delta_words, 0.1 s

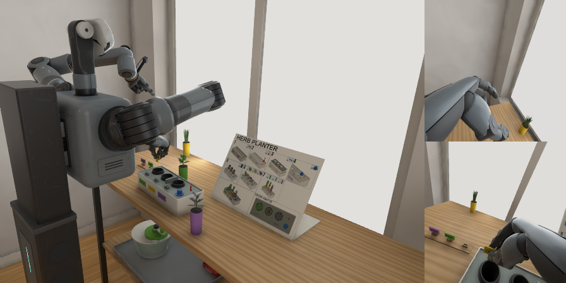R -240 467 1279, -15 93 34, 76 -11 64, 1, tips 17 38 124, 24 55 125, 6 56 125, -13 41 61. L -312 204 1462, 55 71 45, 64 0 -77, 41, tips 17 -7 124, 27 -85 125, 6 -44 74, -13 -40 67. Camera 616, 1 29 96, 100 -3 0

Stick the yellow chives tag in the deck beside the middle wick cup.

R right 8 down 2 near 55 cw 1 close 1t501506499i499498500m500499499r500500501 L down 1 tipaway 0 close 1t500500500i500499500m500500500r500500500
